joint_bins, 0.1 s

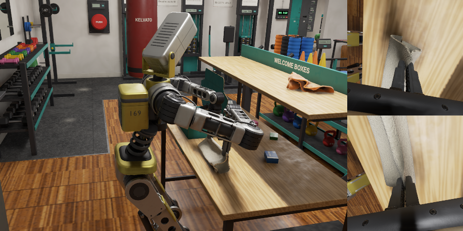R joints 71 23 -86 106 -101 93 -8, 353 -38 86, -11 -1 -99, 99 0 -11, 5. L joints 69 48 -83 116 80 -91 -22, 354 172 86, -11 0 -99, 99 0 -11, 5. Torso joints 386. Base. Camera -219 -1322 750, 23 92 -33, 97 -24 2

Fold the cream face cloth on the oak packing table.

127 125 127 117 129 127 120 7 127 124 127 118 129 128 122 6 128 128 128 128
